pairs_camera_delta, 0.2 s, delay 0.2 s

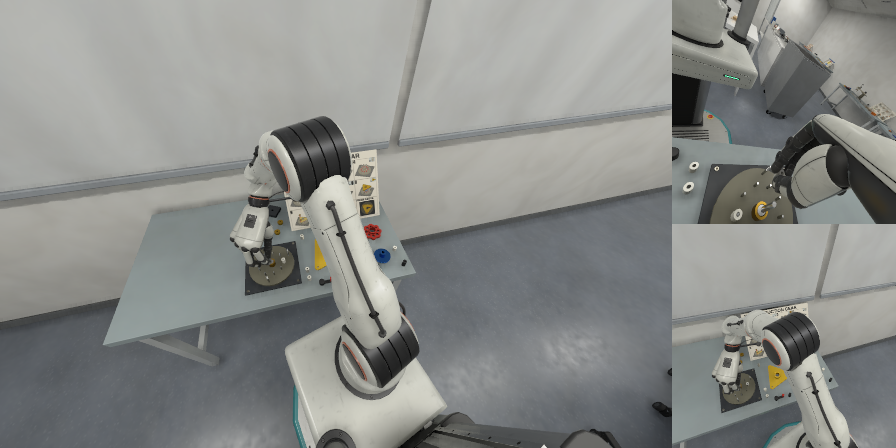R -246 118 782, 0 69 73, -29 70 -66, 1, tips 21 55 176, 34 76 178, 8 80 178, -14 61 80, -31 59 72. Camera 804, 0 -64 -77

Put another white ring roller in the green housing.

position x=-49 y=+26 z=+46 rotation rx=+0.1 ry=-0.4 rz=+1.0 grip=-1 thumb thumb_x=+0 thumb_y=+9 thumb_z=-3 index index_x=-1 index_y=-5 index_z=-2 middle middle_x=+0 middle_y=-5 middle_z=-2 ring ring_x=+0 ring_y=+0 ring_z=+0 little little_x=+1 little_y=+0 little_z=+1
